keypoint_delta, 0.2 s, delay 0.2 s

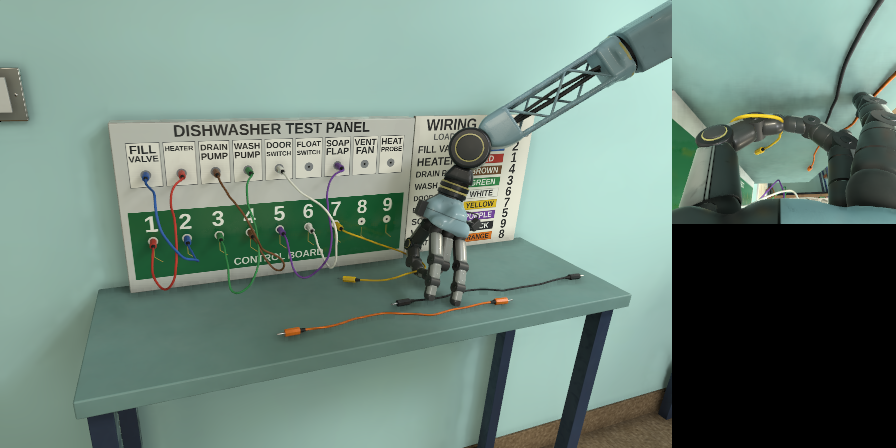R 188 429 885, -31 94 -17, 34 -5 -94, 0, tips 0 -11 157, 30 97 175, 0 6 159, -30 94 177. Camera 450, 1 34 94, 100 -3 0

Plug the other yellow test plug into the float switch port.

R501506503502499499502499499t500515491i500498501m500476483r500501500
